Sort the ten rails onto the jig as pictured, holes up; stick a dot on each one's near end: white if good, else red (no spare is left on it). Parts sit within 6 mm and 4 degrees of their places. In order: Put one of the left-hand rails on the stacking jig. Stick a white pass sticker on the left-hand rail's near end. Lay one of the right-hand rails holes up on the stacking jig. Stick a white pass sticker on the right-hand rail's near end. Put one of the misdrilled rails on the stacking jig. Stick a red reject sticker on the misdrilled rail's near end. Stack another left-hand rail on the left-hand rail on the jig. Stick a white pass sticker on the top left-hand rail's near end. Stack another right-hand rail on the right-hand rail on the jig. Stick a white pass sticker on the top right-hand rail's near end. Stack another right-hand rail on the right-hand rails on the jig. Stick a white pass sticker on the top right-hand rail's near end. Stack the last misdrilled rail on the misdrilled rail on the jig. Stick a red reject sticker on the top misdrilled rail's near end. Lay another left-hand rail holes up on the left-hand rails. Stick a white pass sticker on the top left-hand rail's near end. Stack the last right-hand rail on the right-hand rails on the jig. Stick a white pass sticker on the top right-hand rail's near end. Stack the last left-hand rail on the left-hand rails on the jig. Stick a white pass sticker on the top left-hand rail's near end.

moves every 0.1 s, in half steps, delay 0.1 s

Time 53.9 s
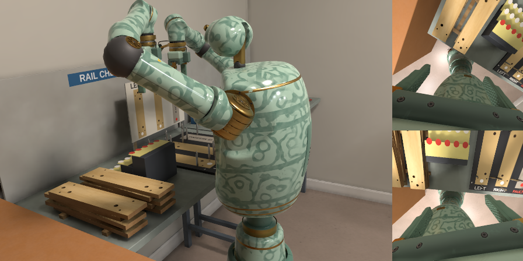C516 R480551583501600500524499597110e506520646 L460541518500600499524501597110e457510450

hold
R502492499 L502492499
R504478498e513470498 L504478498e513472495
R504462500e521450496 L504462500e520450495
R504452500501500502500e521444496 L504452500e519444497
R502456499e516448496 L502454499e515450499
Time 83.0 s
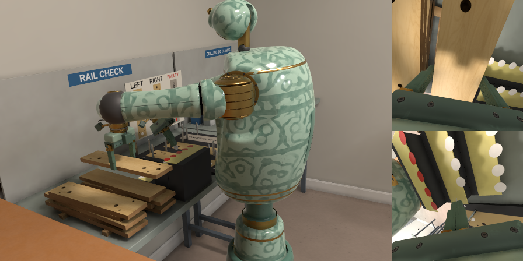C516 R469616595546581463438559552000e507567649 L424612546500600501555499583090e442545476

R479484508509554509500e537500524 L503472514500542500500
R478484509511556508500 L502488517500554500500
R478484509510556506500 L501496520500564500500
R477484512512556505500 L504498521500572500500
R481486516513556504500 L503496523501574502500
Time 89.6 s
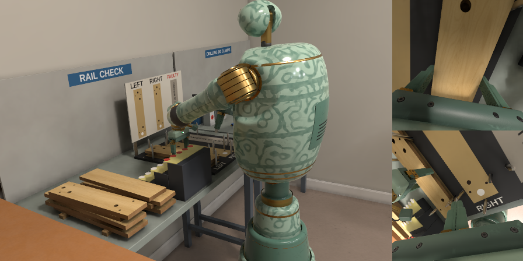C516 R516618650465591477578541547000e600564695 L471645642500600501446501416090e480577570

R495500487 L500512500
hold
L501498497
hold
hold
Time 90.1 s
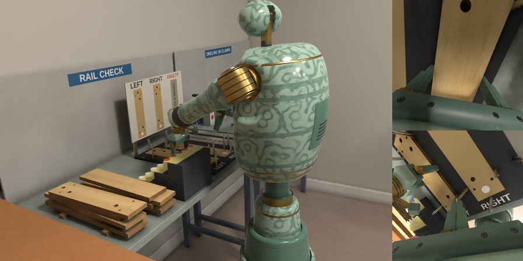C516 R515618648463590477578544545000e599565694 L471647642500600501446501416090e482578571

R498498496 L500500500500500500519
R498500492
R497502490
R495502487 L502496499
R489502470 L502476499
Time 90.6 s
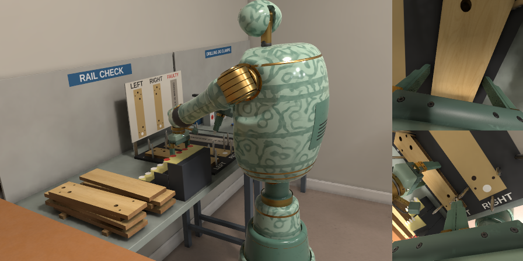C516 R515619646463590477578543545000e598566694 L471647642500600501446501416109e482578571

R480504447 L499454498
R469506421 L498430496
R463510404 L493414490
R464520406 L483412475e452462471
R468532420 L470418454
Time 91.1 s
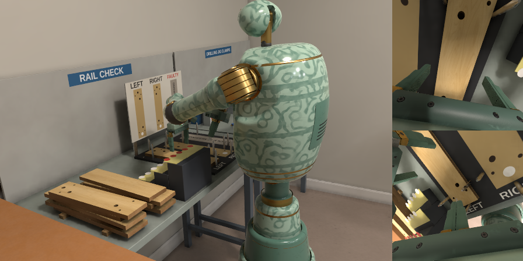C516 R507621627463590477578543546000e583574691 L470631640500600502446501416109e476574567

R477554440 L458426434
R484572463 L450434422
R487568479 L451442424
R490552489 L455452433
R496530497 L465462448
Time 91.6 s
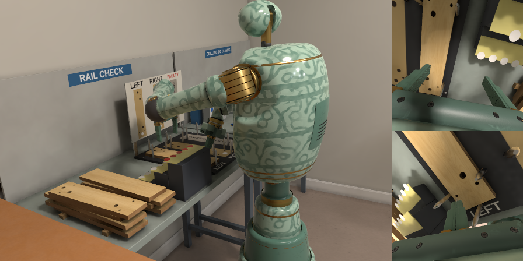C516 R501637615463590477578543545000e572586681 L458613622500600502446501416109e460565550

L477472463
R503500501 L487484479
hold
hold
hold
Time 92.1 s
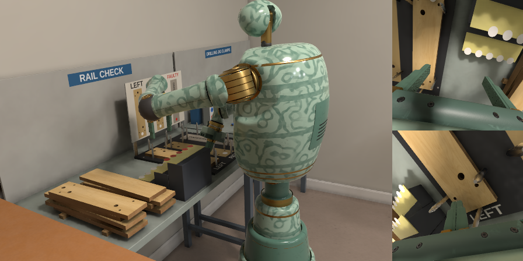C516 R501639615463590477578544545000e572588680 L453608615500600501446501416109e456562543

hold
hold
R500498500500502500512
hold
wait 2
R504502503
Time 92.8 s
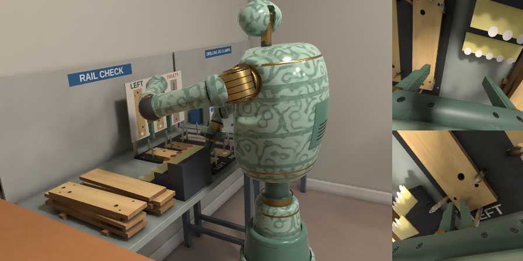C516 R501639615463590477578544545012e572588680 L453608616500600501446501416109e456562543

R510508506
R515512508501500497500
R515512508506500490500
R514512506512500483500
R509512504514500475500
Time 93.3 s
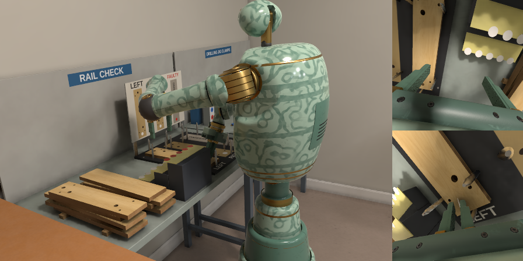C516 R504641617466592479580540545012e573588680 L454608616500600501446501416109e456562543

R509512504518500469500
R506510504520500468500
R506506504519500470500
R506504504514500475500
R506506504512498480500
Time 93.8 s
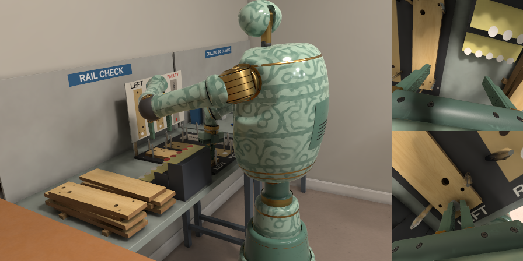C516 R506645618492599494586510550012e558585676 L453608616500600501446501416109e456562543

R505508502510498484500
R503508501506500490500
hold
hold
hold
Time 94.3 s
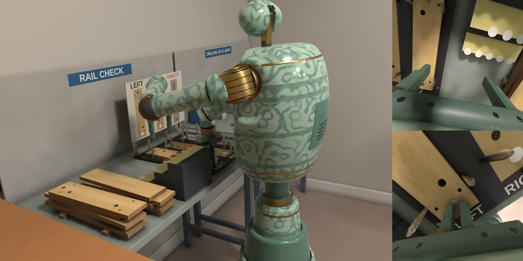C516 R507645619504600502586496551012e552583673 L453608615500600501446501416109e456562543

R502484499497498504500 L494500492500490500500
R499460498494496510500 L489498483500476500500
R496430497489494514500 L483498475500464500500
R496412500488492517500 L479498468500454500500
R500414518488488517500 L472498458500442500500
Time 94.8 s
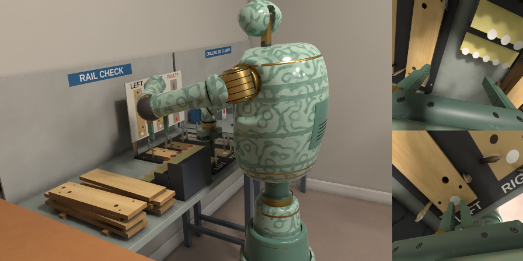C516 R506637619497600497585504553012e553579677 L451608612500600501460501408109e454561539

R505422540487482518540 L469498453500432500500
R509434567487478518540 L469498451500428500500
R515444591486474516540 L468498449497426499500
R516446604485472514540 L465498448497424499500
R517444605485470514540 L465500448500424500500
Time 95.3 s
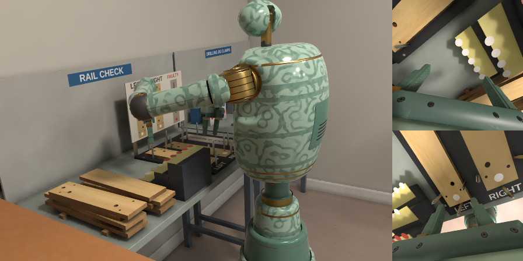C516 R508617633483597483572524565068e571570690 L442608600500600501522501403109e451557527

R517446597483472515518 L465500448500426500500
R519448582479474517500 L465498448500426500500
R521456554471480522500 L465498448500426500500
R524462526462488526500 L467498447498426501500
R525466496456494529500 L467498447498426501500
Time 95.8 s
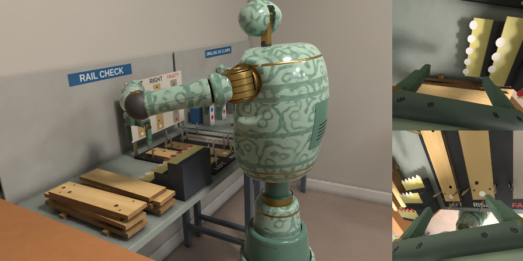C516 R513603656474587459549549572110e597562696 L432608586500600502581501442109e450553514

R527470478453498531500 L466498450500426500500
R528470470451498531500 L465500448500424500500
R527470473453500531500 L466498450500428500500
R521478480464500522500 L474498462500444500500
R515486486474500515500 L483500475497462499500
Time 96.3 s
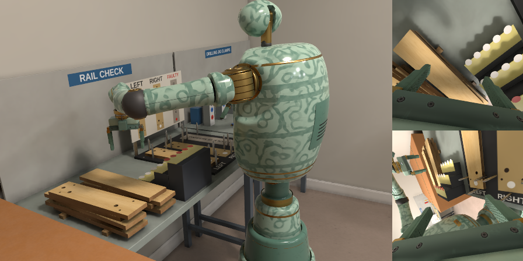C516 R520594652454551427528586543110e617559692 L423608572500600502600500509109e451549504

R512488487479500513500 L487500479497470499500
R510488488479498513500e512514492 L487498479500472500500
R512486487479498513500e515546481 L487498478501470502500
R514484484476498514500e522582464 L482498473500462500500
R520482486472500516500e526606444 L480498470500454500500
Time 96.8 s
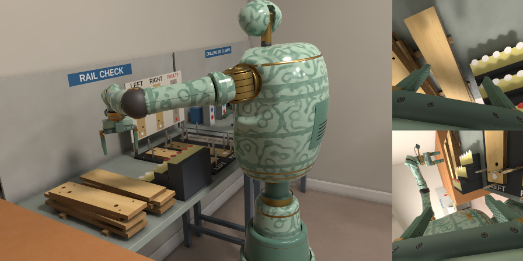C516 R523590648449528418516596523110e622563689 L418608566500600501591499540109e451548501

R520482490471502517500e522610433 L478498466500452500500
R518484491474502515500e511598432 L478500466498454501500
R512488492481500512500e501576444 L480500470498458501500
R504494496e495542469 L484500477500466500500
Re497514490 L490500485500476500500
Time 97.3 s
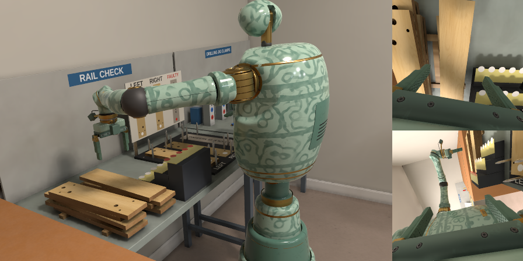C516 R527585646447501416501600500110e627588674 L412607557500600501566499575109e452546497

L495498494
R502500499 L499498498
hold
hold
hold
L504520496
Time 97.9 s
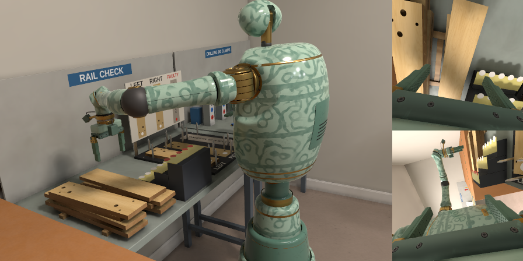C516 R528585646447500415501600499110e626590672 L411607555500600501558499582109e453546496

L510542493
L515564490500498500500
L516576487
L512576489
L508570494
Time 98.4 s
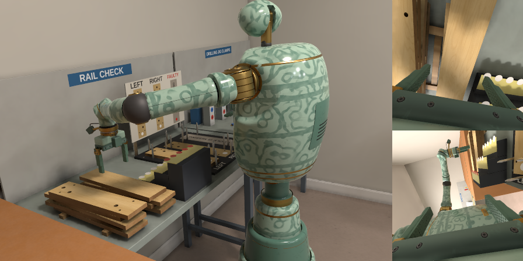C516 R528585646447500415501600499110e626590672 L413621553501600501557499582109e454552494

L504558498
L502544499
L503526501
L502512499
L500504500
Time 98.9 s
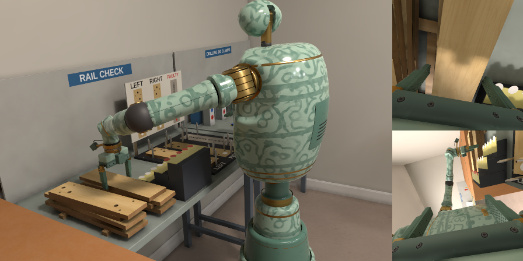C516 R527585646447500415501600499110e626590672 L414635553501600501557499582109e454558496

hold
hold
L500498500500500500460
L502498499500500500460
L502500499501500502460
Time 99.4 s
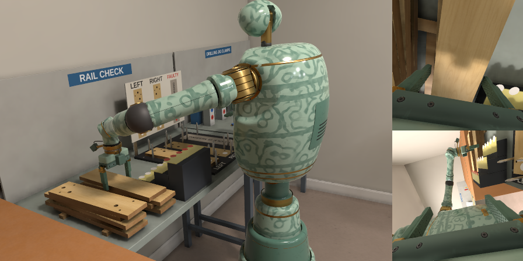C516 R528585646447500415501600499110e626590672 L414636553500600501557499582091e454558496

L500500500500500500490
L500500500500500500490
L500500500500500500490
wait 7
L500502500
hold
hold
R500498500498500501500 L500480500
Re496512493 L500458500
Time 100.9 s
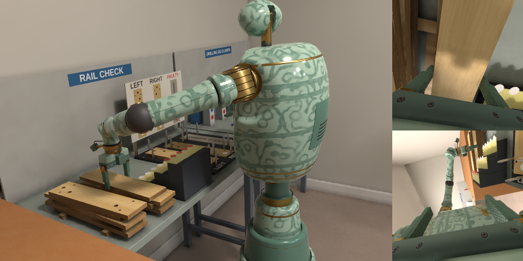C516 R528585646447500415501600499110e626590672 L414635553500600501557499582090e454558496

L500434500
R502500499e495514489 L503420501
Re495510491 L504406503504500498500
L507404510507500496500
L522420525513500491500
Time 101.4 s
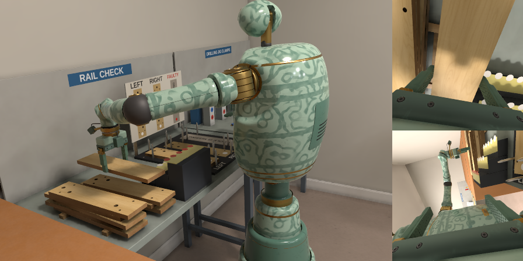C516 R527585646447499415501600499110e625593670 L415616553501600503557497582090e454551492

L536442540520500486500
L549462558529498478500
L563472571538498474500
L572476580544498471500
L576474585547498469500
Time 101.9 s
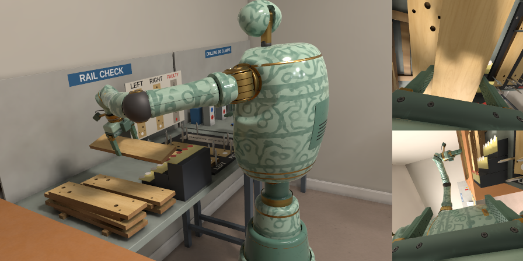C516 R527585646447499415501600499110e625593670 L428604567518594528553467578090e455548490

L577470587548500467500e504520496
L576468585548500467500
L576468585547498469500
L575468583547498469500
L574466581548498467500
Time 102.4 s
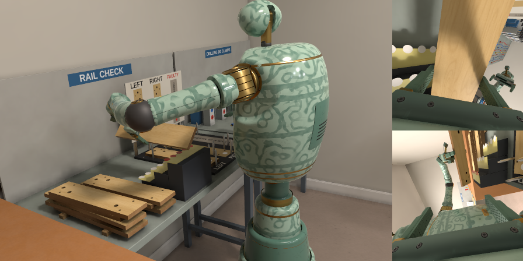C516 R527585646447499415501600499110e625593670 L448596591542565564536424554090e456555489

L573466582548498467500
L569468579547498469500e514578529
L568468573544500471500e527598536
L558472562538500474500e535600538
L548476550532498479500e539590538
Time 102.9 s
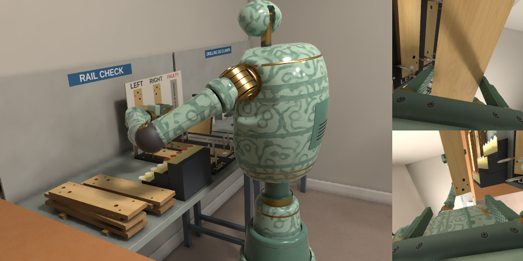C516 R527585646447499415501600499110e625593670 L467587611554519582511402516090e460574496

L534482537525498483500e537572533
L523486524517498489500e531550527
L513492513508500494500
L506496504503500496500
hold
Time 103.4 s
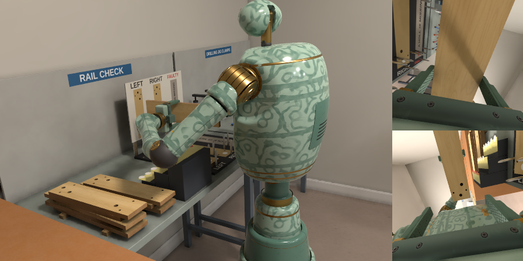C516 R528585646447499415501600499110e625592670 L474584619554500584500400500090e468591503

hold
hold
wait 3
R479498486
R454498472
R427500458
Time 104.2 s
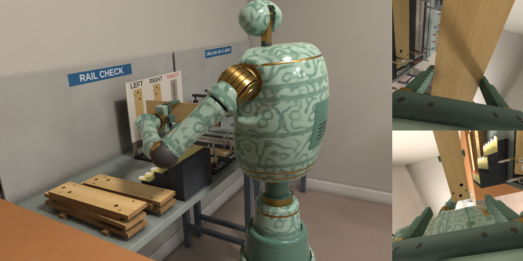C516 R526585644447499415501600498110e624593670 L474584619554499584499400500090e468591503

R408500446
R397498438e400544488
R393498435e392540481
R392498433
R400498434 L502496499
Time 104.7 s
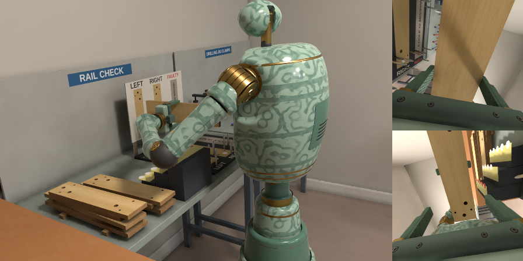C516 R501585630448499415500600498110e600603668 L474584619554499584499400500090e468591503

R421498437
R443500441
R460500448
R472500458
R485500474
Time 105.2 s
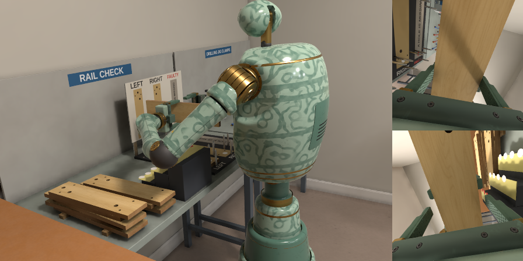C516 R481585614447499415500600499110e579607662 L474584619554499584499400500090e468591503

R495500489502502499460
R499498498500502500460
R503500501500500500460
R502498499500500500490
R502498499500500500490
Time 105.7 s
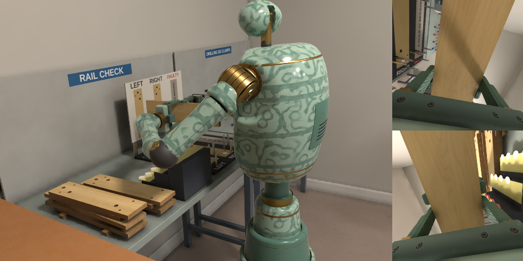C516 R479585610447500415501600499090e577608660 L474584619554499584499400500090e468591503

R502498499501500502490
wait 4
B502499496
B506496484
B512492468
B518488454
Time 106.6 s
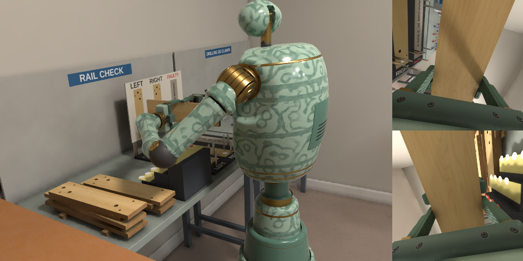C516 R480585612445500417500600500090e579607661 L475584621555499583499400499090e466591507

B521486445
B522486443
B521487446
B517489455
B511492470
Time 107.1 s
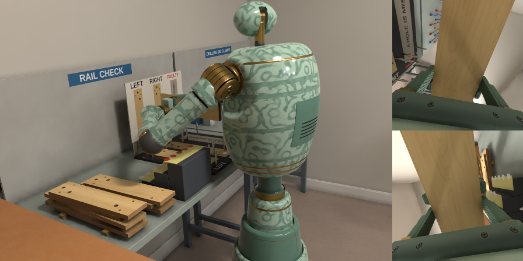C516 R486585642430500429500600499090e593607670 L483584651571499571499400500090e452591540

B505496487
hold
hold
hold
hold
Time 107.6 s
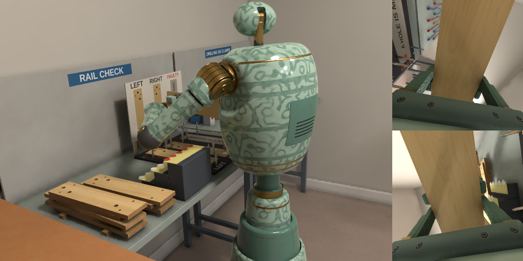C516 R489585649426500433500600500090e598607672 L487584659574499567499400499090e450591550

hold
hold
hold
R502500499500500500500 L500500500500500500519
L498500496
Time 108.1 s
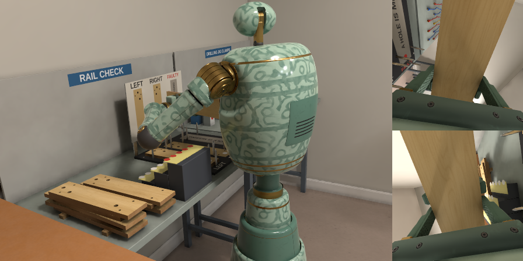C516 R489585650426500433500600499090e597607672 L487584659574499567499400500090e450591550

R502498499 L485498483e502504486
L465498466e506508472
L444500447e512512461
L428502433498502501500e512508453
L423508418495506507500e503498453
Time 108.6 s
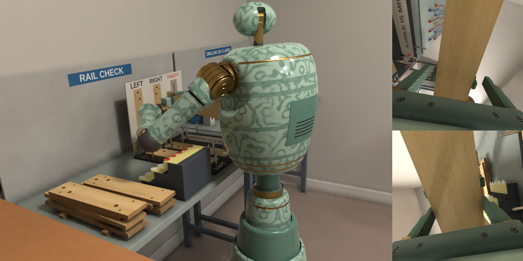C516 R490585650426500433501600499090e598607672 L479584652574499567499400500109e451592544

R500498500502500499500 L423514409489510514460e487476453
R501504502509500491500 L432526405482518522460
R504510503516500483500 L441534400476526532460
R505516506526500471500 L446538397473530540460
R509522509535500462500 L444540394474532542460
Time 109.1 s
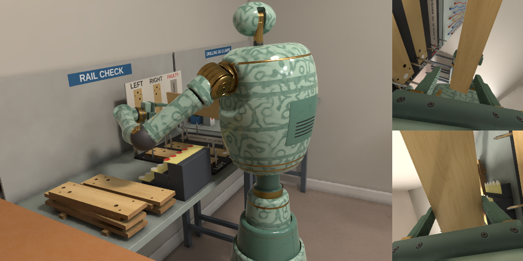C516 R490587650426510433508600506090e598605676 L460590628580520556517402511068e447584532

R513528512542498454500 L442540393475532544483e481452480
R514530515548498449500 L440540394479532547500e487460479
R516530519552500447500 L438540395481532547500e490458476
R517528521550498448500 L439540396483532547500e494462474
R516522519544494453500 L447544408488536539500
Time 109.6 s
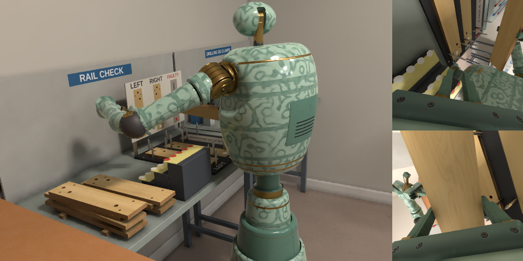C516 R493595654444565449549576543090e591584694 L443601600574562526559422519020e442570524

R513518516537486463500 L456550421494542528500
R509514513528472475500 L468558440497548513500
R505512509519456484500e454478494 L479566454498554501500e491508536
R502512508513442491500e458492488 L487570466498558492500e485504550
R500514509509432495500e459494485 L490566471496556488500e485506559
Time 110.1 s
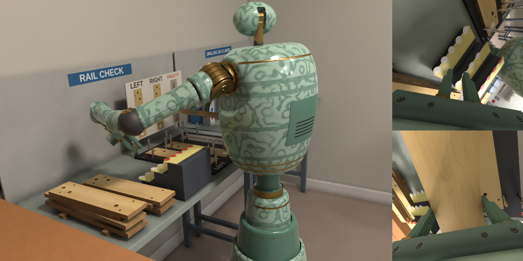C516 R496601658477591467554540574090e576569697 L433616581564577496577436493020e441569525

R500514509508428498500e458494483 L492558475495550489500e490508556
R498514510511428499500e459494480 L492550479495542491500e494508550
R499514512512428501500e458494479 L494538483497532495500e497506539
R497514513510426502500e461496477 L496526488498524496500e498504528
R497514513511426504500e464498478 L499512494
